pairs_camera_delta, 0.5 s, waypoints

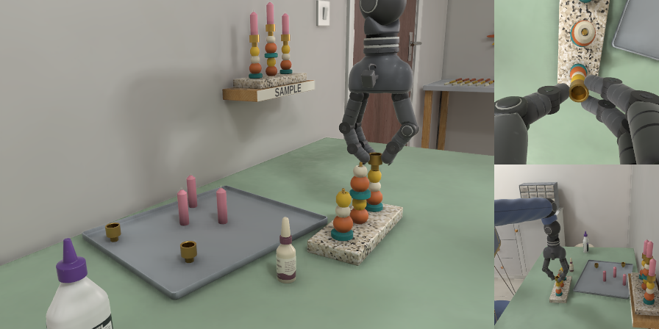R 242 -23 806, 4 96 26, -82 -12 56, 15, tips 0 -20 177, 15 19 178, -15 17 178. Base. Camera 343, -4 -96 -27

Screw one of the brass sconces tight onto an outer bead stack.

position x=-1 y=-1 z=+0 rotation rx=-0.9 ry=-17.8 rz=-5.0 grip=+9 thumb thumb_x=+0 thumb_y=-5 thumb_z=+0 index index_x=+0 index_y=+5 index_z=+0 middle middle_x=+0 middle_y=+5 middle_z=+0 | base forward=+0 left=+0 turn_left=+0.0
